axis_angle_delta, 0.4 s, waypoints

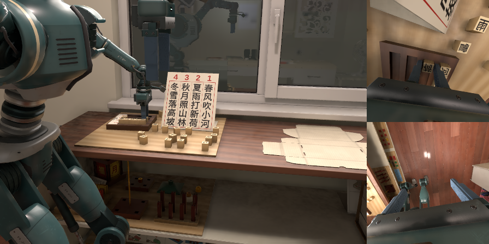R 401 -262 391, 0 0 -100, 0 -100 0, 110. L 171 582 50, 1 0 -100, -1 -100 0, 30. Base. Camera 523 -895 478, -11 95 -28, 99 12 0

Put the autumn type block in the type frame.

right position: 0.0 0.0 0.0
left position: 1.8 -2.1 3.6; rotation: -0.68 0.69 0.24 0.1
base: 0.0 0.0 0.0
